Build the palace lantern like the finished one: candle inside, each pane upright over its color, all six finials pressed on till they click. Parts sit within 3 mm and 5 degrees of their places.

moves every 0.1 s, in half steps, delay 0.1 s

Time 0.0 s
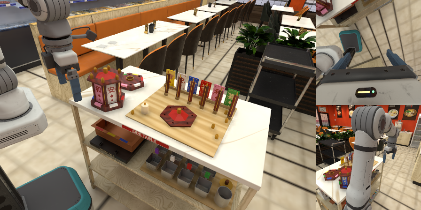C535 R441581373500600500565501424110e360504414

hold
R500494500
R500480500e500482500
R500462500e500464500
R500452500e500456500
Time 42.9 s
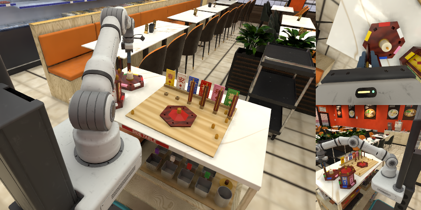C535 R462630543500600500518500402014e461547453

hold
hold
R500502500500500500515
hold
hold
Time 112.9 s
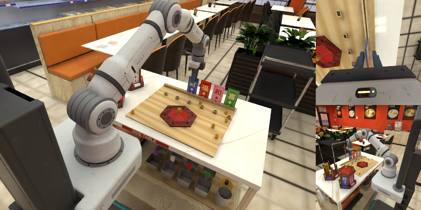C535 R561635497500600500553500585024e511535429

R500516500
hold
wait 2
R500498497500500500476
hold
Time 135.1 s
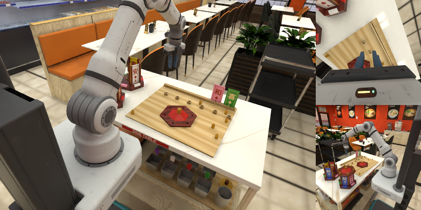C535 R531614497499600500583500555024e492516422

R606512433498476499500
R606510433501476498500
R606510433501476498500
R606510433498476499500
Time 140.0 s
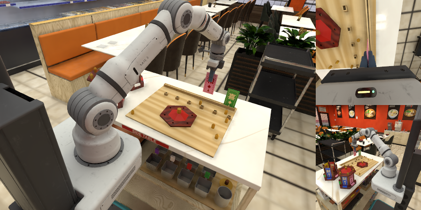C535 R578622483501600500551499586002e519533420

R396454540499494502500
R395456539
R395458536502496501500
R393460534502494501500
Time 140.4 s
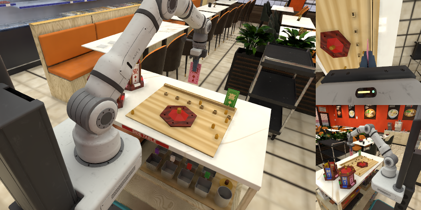C535 R553612493501600500548500588002e502521421

R392460533
R390462532499496502500
R390464532499494502500
R390466529500494500500
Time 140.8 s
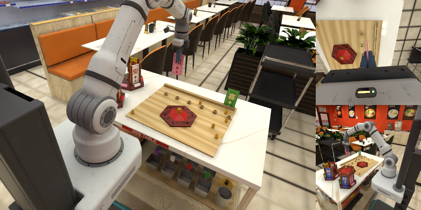C535 R532604499500600500545500590002e493515421

R390468526502496501500
R388468525502496501500
R388470525500494500500
R387472524499494502500
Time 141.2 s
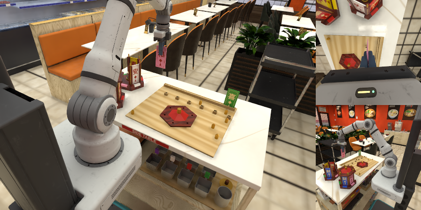C535 R508598505501600500541499591002e481511420

R384474521499494502500
R384478518
R383480515502496501500
R388484514502494501500
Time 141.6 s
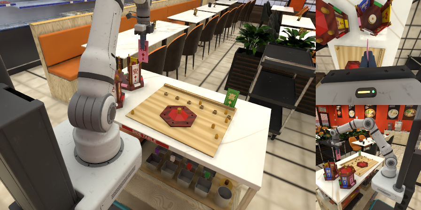C535 R480592510500600500537500593002e468508420

R394486512
R411492511500496500500
R432498508
R461508503
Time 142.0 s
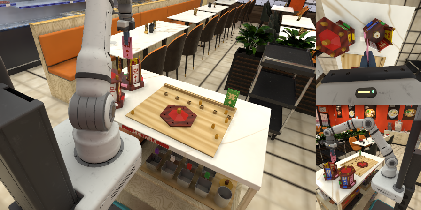C535 R461590512501600500534500594002e460508421

R484514500
R497510500
R500504500
hold
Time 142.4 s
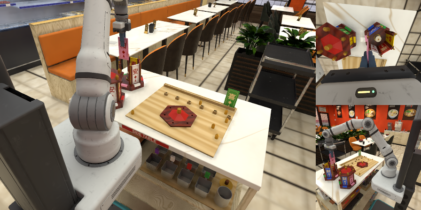C535 R459592512500600500534500594002e459509422

hold
hold
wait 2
R503512500
R503526500
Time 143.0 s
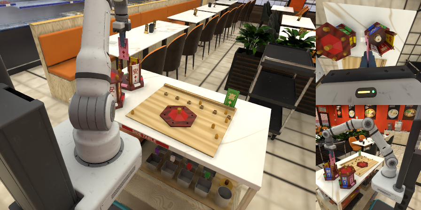C535 R459593512501600500534500594002e459509422

R503534500
R502532501
R500524500
R500516500
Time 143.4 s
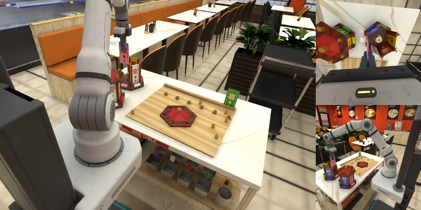C535 R459599512500600500534500594002e460510423

R500514500
R500512497
hold
R500502500
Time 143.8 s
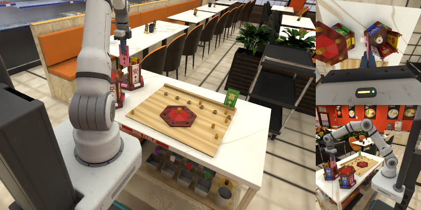C535 R459602512501600500534500594002e460511424

hold
hold
R500518500
R500540500
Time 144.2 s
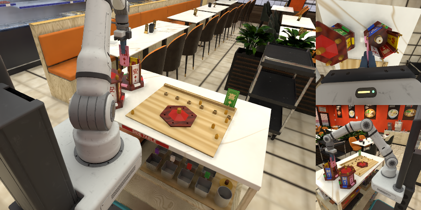C535 R459604512501600500534500594002e460511425

R500560500
R500572500
R500578500
R500576500
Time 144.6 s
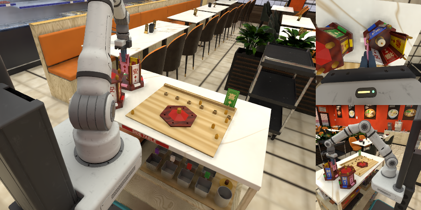C535 R459617512501600500534500594002e460514428

R500566500
R500552500
R500536500
R500524500
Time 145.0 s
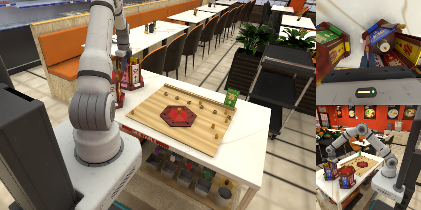C535 R459631512501600500534500594002e460520434

R500512500
hold
hold
R500502500500498500513
hold
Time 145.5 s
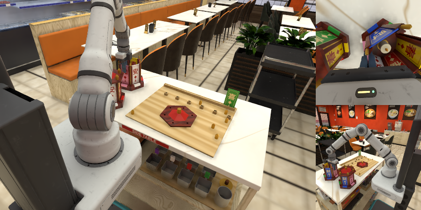C535 R459632512501600500534500594002e460521435

hold
hold
hold
hold
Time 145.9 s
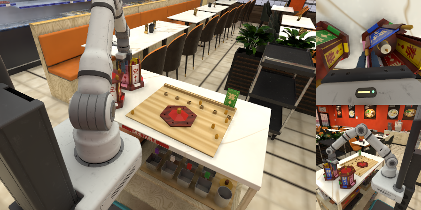C535 R459632512501600500534500594015e460521435

hold
hold
R500480500
R500462500
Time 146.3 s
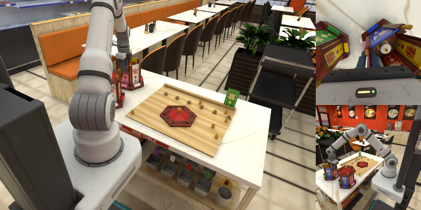C535 R459632512501600500534500594015e460520434

R500454497
R501452498
R508440497500502500500
R523432491
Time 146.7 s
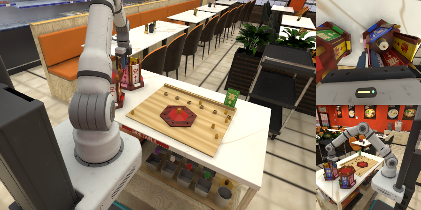C535 R460622512501600500534500594015e460516430

R554432478500502500500
R580442466499504502500
R599462459499504502500
R607480456500504500509
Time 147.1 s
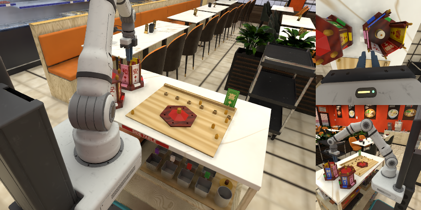C535 R473608507500600500536500593015e467509422

R609490454500504500500
R609494454500504500500
R610498455498506499500
R610500455
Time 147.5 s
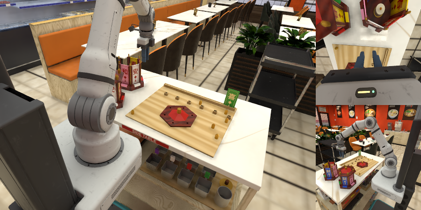C535 R496606497499600500539500592024e476506416

R609502454500504497500
R609504454501506498500
R609506454
R610508455498504499500
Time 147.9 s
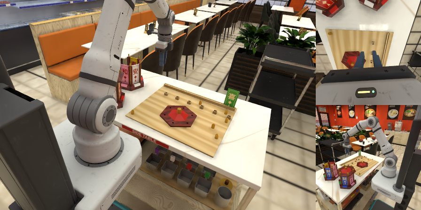C535 R520607487500600501542499591024e485506412

R610508455498504499500
R609508454500506500500
R609510454500506500500
R609512454498504499500
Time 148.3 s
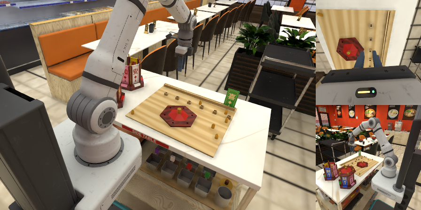C535 R544609477499600501545500589024e496509410

R609514457498504499500
R609516457500504497500
R607518456501504498500
R607520456500504500500
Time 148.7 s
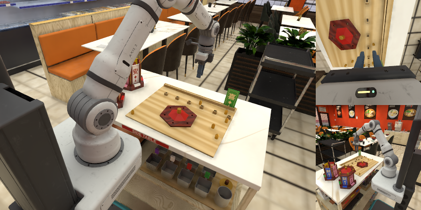C535 R564612469500600500548500588024e506513409

R607522456498506499500
R605524456
R595524461501504498500
R583522466501504498500
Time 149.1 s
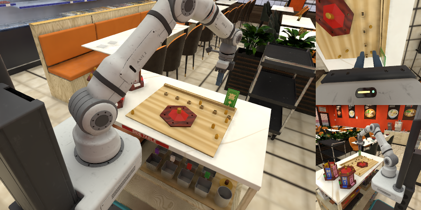C535 R590617459500600500551500586024e522525407

R558520476
R536518486
R517510493
R505502497500502500500
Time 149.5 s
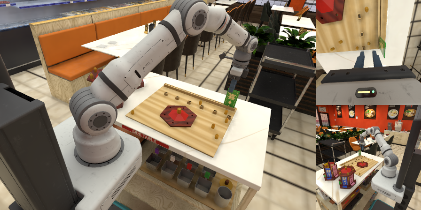C535 R602622454500600500552500585024e528531406

hold
hold
hold
hold
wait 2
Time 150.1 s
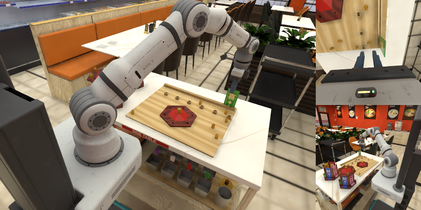C535 R602622454500600500553500585024e528531406

hold
R508500515
R519502533
R529508549
R534512556
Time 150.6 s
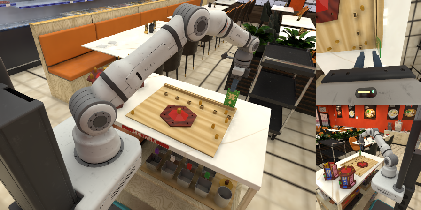C535 R605622460500600500553500585024e531538410

R527526545
R516542527
R506554511
R503556503
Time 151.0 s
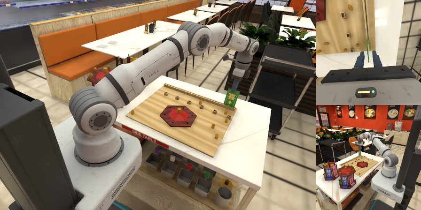C535 R609630467500600500553500585024e535550415

R500548500
R500534500
R500516500
hold
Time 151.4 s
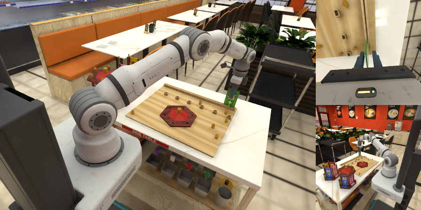C535 R609638467500600500553500585024e536553415

hold
hold
hold
R500500500500500500476
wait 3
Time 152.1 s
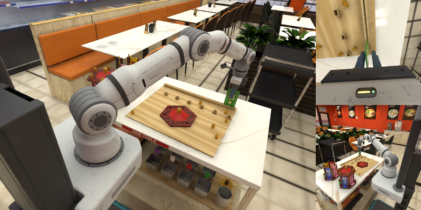C535 R610638467500600500553500585012e536553415

hold
hold
hold
hold
R500480500
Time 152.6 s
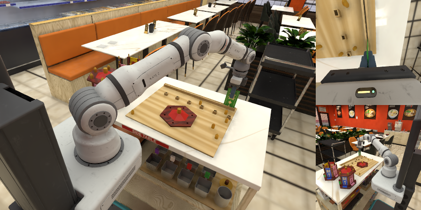C535 R609638467500600500553500585002e537553415

R498462499
R494458500
R486464507500504500500
R463462518500514500500
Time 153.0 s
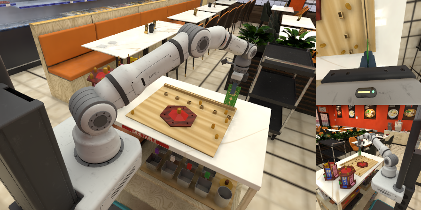C535 R609631467500600500553500585002e535550415

R438454528500522500500
R415446537500528500500
R404442544500532500500
R400444545499536502500
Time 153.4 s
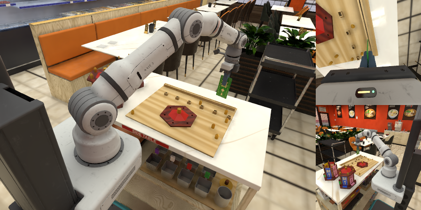C535 R592620475501600500569499572002e524535417

R398444547499536502500
R398448547502536501500
R397450548502536501500
R396454547502536501500
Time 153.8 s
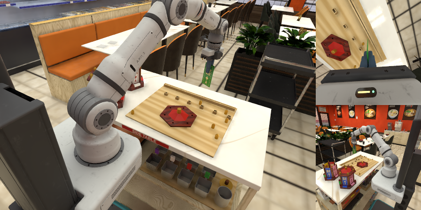C535 R570608485500600500586500551002e510523418

R394458549500536500500
R393460550499538502500
R393462550500538503500
R394466551502538501500
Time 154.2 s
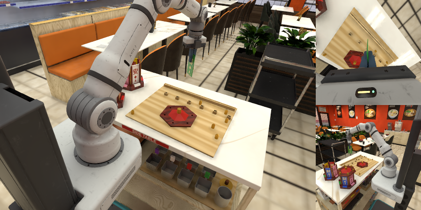C535 R547600496500600500597500525002e498517420

R393468550500538500500
R390470550500538500500
R390472550502538501500
R390476550502538501500
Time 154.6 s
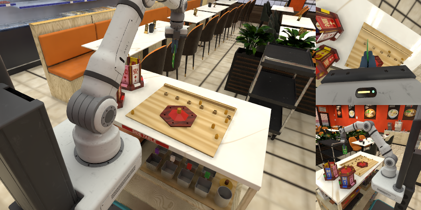C535 R523593507501600500600499497002e487515423

R392478552502540501500
R390482553502540501500
R389484552500538503500
R387488550499538502500
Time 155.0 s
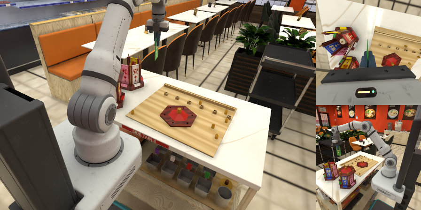C535 R499589518500600500595500468002e477516429

R389492552500540500500
R388498553502540501500
R389500552502540501500
R394504549502538501500
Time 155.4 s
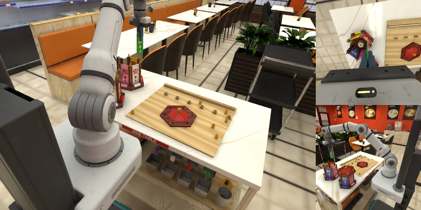C535 R475588529500600500581500442002e467523437

R401506547502534501500
R419508538500528500500
R440510527500522500500
R466514515502514501500
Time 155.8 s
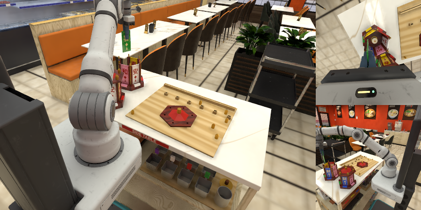C535 R457590538501600500567499425002e459532445

R483516507502506501500
R496510502
hold
hold
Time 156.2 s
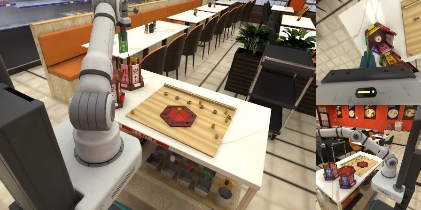C535 R455593539500600500565500424002e458534445

hold
hold
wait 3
R500512500
R500526500
